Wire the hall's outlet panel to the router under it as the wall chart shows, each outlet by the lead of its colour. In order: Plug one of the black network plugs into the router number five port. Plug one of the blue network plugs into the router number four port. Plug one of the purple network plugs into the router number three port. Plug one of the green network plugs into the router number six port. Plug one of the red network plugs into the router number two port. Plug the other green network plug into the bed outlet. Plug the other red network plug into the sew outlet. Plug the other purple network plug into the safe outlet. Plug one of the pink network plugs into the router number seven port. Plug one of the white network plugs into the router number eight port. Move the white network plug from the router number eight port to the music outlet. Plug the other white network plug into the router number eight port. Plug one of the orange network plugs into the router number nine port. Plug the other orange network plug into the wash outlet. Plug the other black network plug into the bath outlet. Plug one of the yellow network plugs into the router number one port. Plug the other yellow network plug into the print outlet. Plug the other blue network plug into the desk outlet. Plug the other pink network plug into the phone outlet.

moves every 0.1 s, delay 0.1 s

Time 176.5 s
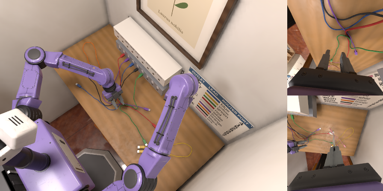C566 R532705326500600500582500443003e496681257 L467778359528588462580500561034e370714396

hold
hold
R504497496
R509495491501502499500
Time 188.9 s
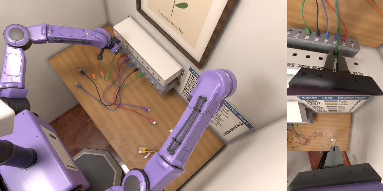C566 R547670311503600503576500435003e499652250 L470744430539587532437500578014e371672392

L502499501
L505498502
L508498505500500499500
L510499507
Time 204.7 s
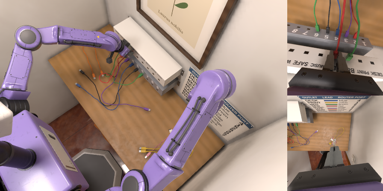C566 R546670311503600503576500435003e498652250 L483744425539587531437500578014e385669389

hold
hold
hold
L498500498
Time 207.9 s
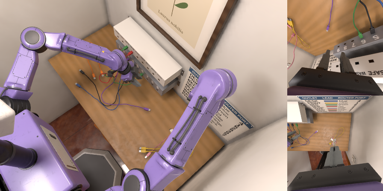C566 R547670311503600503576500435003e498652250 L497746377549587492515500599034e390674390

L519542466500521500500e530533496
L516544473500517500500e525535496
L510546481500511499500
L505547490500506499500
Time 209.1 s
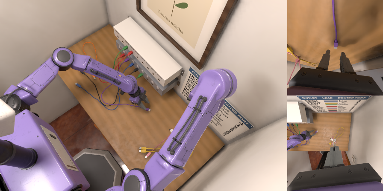C566 R547670311502600503576500435003e498652250 L505789362544587478545500589034e407702385

L500501500
hold
hold
hold
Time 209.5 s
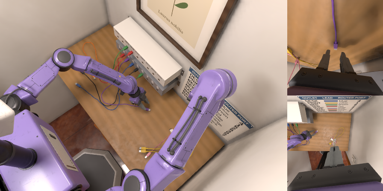C566 R547670311502600503576500435003e499652250 L505790362544587477545500589034e408702385

L500501500500498500500
L501503499500496500500
L501506498500493500500
L502508498500491500500
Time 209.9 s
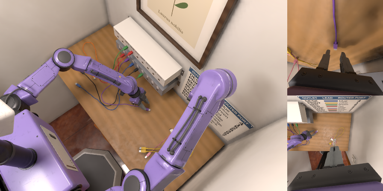C566 R547670311503600503576500435003e499652250 L505791362545587479543500590034e408702385

L502512498500491499500
L502516499500492499500
L501520499
L500522499500497500500
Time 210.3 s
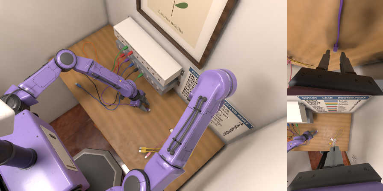C566 R547670311503600503576500435003e499652250 L506795362547586483533500594034e411701383

L500517500
L500512500
hold
hold
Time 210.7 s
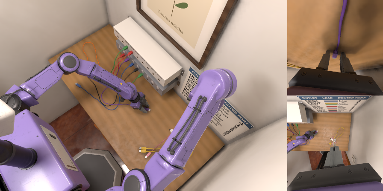C566 R547670311502600503576500435003e499652250 L506801362548587484531500595034e413704381

hold
hold
hold
L500501500500500500466
hold
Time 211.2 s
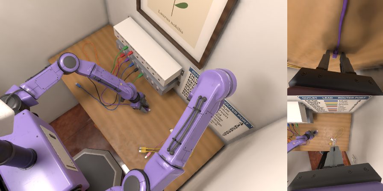C566 R547670311503600503576500435003e499652250 L506801362548586484531500595033e413704381

hold
hold
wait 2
L500498500
L500494500e496500503
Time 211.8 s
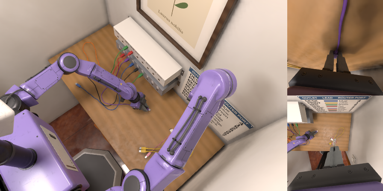C566 R547670311503600503576500435003e499652250 L506801362548586484531500595014e413704381

L500483500e495493505
L500472500e494483506
L500458500e492473508
L499449500
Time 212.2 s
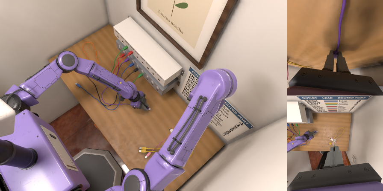C566 R547670311502600503576500435003e498652250 L506796362548586484531500595014e411702383

L499442500
L499439501500499501500
L497441505500496501500e484466505
L494446511500491500500
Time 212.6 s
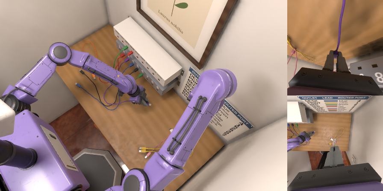C566 R547670311502600503576500435003e498652250 L506777362548586485531500595014e407689385

L490453517500486500500
L487459523500482500500
L485463526500479500500
L484466528500478500500e480469497
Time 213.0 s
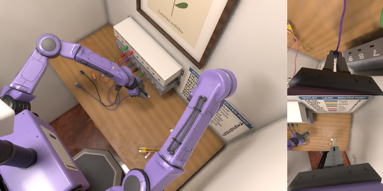C566 R547670311502600503576500435003e499652250 L503759367550586492517500599014e401677386

L483466528500477501500e481472496
L483467528500477501500
L483468528500477501500
L483470528500477500500
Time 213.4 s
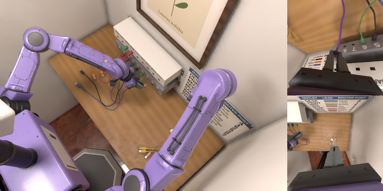C566 R547670311502600503576500435003e498652250 L497747377550586505489500599014e394666385

L483475528500477500500
L482482528500477500500
L482491528500477501500e493486493
L483497528500478501500e497490494
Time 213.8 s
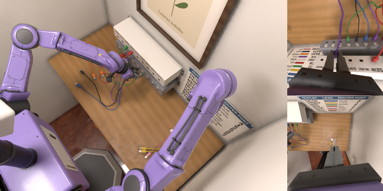C566 R547670311502600503576500435003e498652250 L491738387547586519462501593014e389658382

L489504528501481500500e503495496
L496509527501484500500e509500497
L506514524500490500500
L514516520500494500500
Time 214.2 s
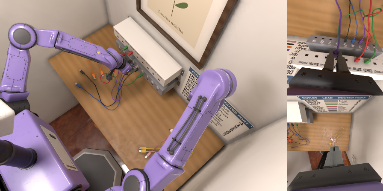C566 R546670311503600503576500435003e498652250 L487739397541586530441500581014e389655381

L514513515
L511508510
hold
L502501501
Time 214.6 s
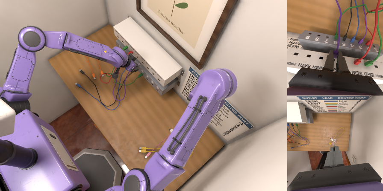C566 R547670311502600503576500435003e498652250 L492744403539587532437500577014e395659381

hold
hold
hold
L503500502
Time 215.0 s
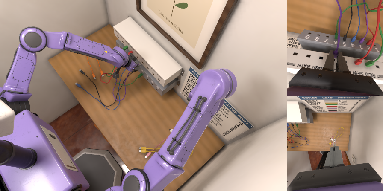C566 R546670311503600503576500435003e498652250 L492744403539586532437500577014e395660381

L505499504
L508499506
L509499507
L511500508501501499500
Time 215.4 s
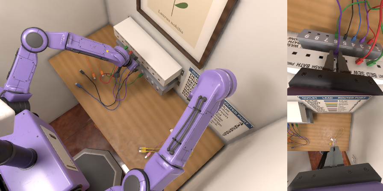C566 R547670311503600503576500435003e498652250 L494744404539586532437500577014e397661381

L512500509
L513501511
L514501511501500498500
L514501512
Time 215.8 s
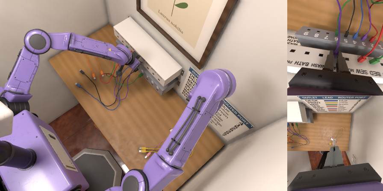C566 R546670311503600503576500435003e498652250 L496744406539586532437500578014e399663381

L511501510
L508501508e501504502
L505500505501500499500
L501500501500500500500
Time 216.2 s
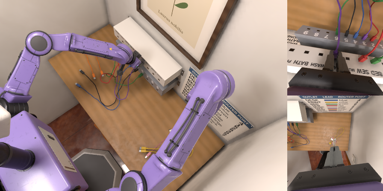C566 R545669310503600503576500435003e498652250 L497744407539586532437500578014e400664381

L498500499
L498500498500500500500
hold
hold
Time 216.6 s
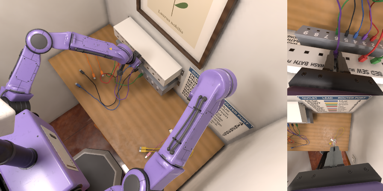C566 R547670311502600503576500435003e498652250 L497744407539587532437500578014e399663381

hold
hold
hold
L498500498499500500509
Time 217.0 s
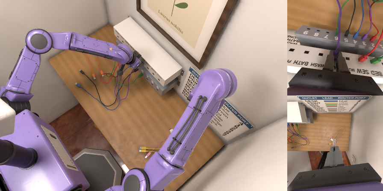C566 R547670311502600503576500435003e498652250 L497744407539586532437500578014e399663381

hold
L498500498500500500513
hold
hold
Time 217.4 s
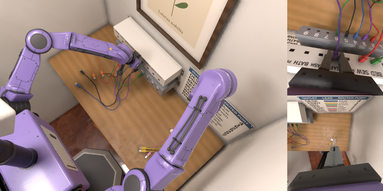C566 R547670311502600503576500435003e498652250 L497744407539587531437500578027e399663381

hold
L499498499
L497494497
L492486493
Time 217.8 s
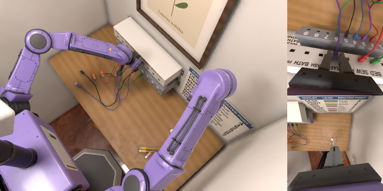C566 R547670311502600503576500435003e498652250 L497744406539587532437500578027e399663381

L485477488
L480472481500501500500e475481498
L477471473501503499500e471479497
L480476464502507498507e471481496
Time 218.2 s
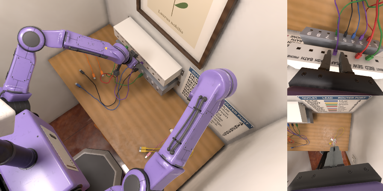C566 R547670311502600503576500435003e498652250 L492737403539586532437500578027e393657380

L485484454503512496500
L491493447504516494512
L495499441504518492500
L497501439504519491506e489493497
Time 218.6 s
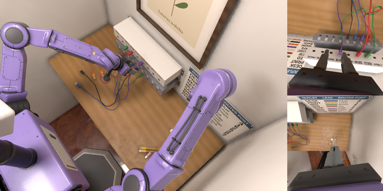C566 R546670311502600503576500435003e498652251 L487730391545584530445500584041e384651378

L498502438504520491500e492497499
L502503439503520491504e499501501
L509504440503519490500e510504501
L519506440502517490500e523509502
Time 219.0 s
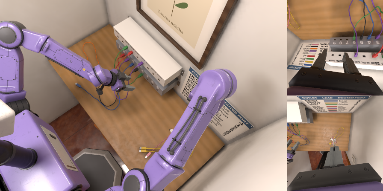C566 R547670311502600503576500435003e498652251 L486731366562576521469500595051e381649377

L528508440501516490500e534515502
L535509441501515490504e541520501
L537510442501515490500
L537510442500515490500
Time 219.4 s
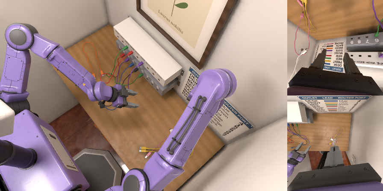C566 R547670311503600503576500435003e498652250 L494733345573567509488500599055e392653377

L537509441500515490500
L536509442499514490504
L535508444499514490500
L530507452499512491500
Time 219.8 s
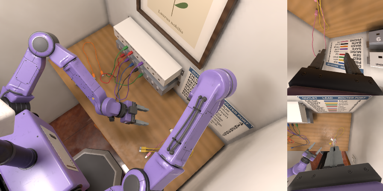C566 R547670311503600503576500435003e498652251 L506737325581558495506500600059e408662375

L522505465499509493500
L513503478499506495500
L507501490
L502501496
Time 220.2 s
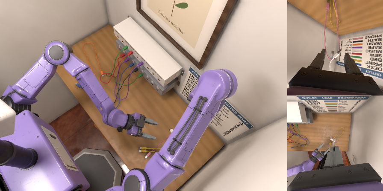C566 R547670311502600503576500435003e498652250 L515739310585551485518500598059e417672372

hold
hold
L501500500
hold
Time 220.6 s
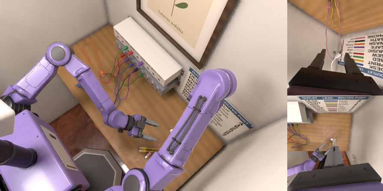C566 R547670311503600503576500435003e498652250 L515739309585550483519500598059e418673372

hold
L502502497500500500497
L506504493500500500485
L512507486e515504486
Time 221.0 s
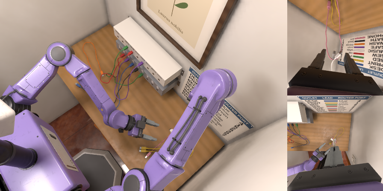C566 R547670311502600503576500435003e498652250 L516739309585550484519500598056e418673372

L518510480500500500490
L521512477
L522512477500500500497
L521509482
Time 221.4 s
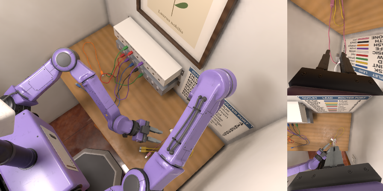C566 R547670311503600503576500435003e498652251 L521743303585550484519500598034e424676366

L520506488
L519504493
L519503496
L518502497
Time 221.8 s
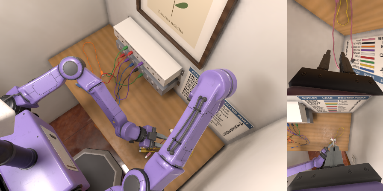C566 R547670311503600503576500435003e498652251 L529745298585550484519500598031e430679360

L517502497
L513501498
L508501498
L504500499
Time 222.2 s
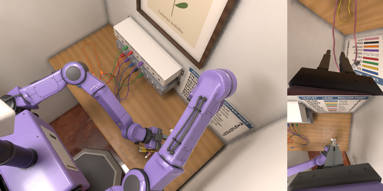C566 R547670311503600503576500435003e498652251 L535746297585550483519500598031e433681356

L502500500
hold
L500500500
hold
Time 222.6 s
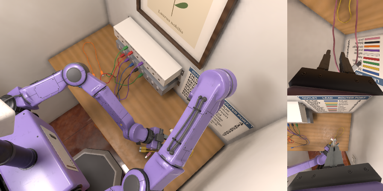C566 R547670311502600503576500435003e498652251 L536746296585550483519500598031e433681355

L500500500500500500469
hold
hold
L499500500
hold
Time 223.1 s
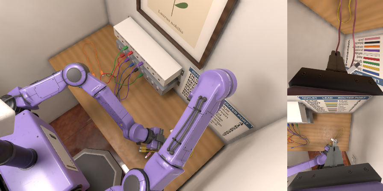C566 R547670311502600503576500435003e498652251 L536746296585550483519500598004e433681355

hold
hold
hold
L499499500
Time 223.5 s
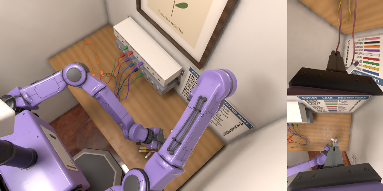C566 R547670311502600503576500435003e498652251 L536746296585550483519500598004e433681355

L497499500
L494498501
L491497501
L490498502
L490502502
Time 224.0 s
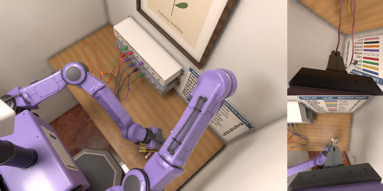C566 R547670311502600503576500435003e498652251 L534746297585550483519500598004e432681356

L492507502
L493513501
L495516501
L495518501
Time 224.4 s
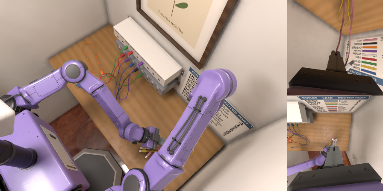C566 R547670311502600503576500435003e498652251 L531748297585550483519500598004e431682358

L495518501e501511502
L495519500
L495519500
L495518500
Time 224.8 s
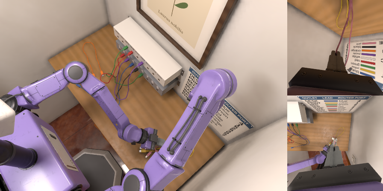C566 R547670311502600503576500435003e498652250 L530754298585550483519500598004e432686359

L497513501
L497509501
hold
L499502500
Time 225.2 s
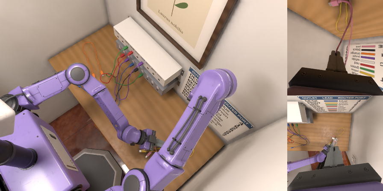C566 R547670311502600503576500435003e498652250 L529760298585550484519500598004e432691360

hold
hold
hold
hold
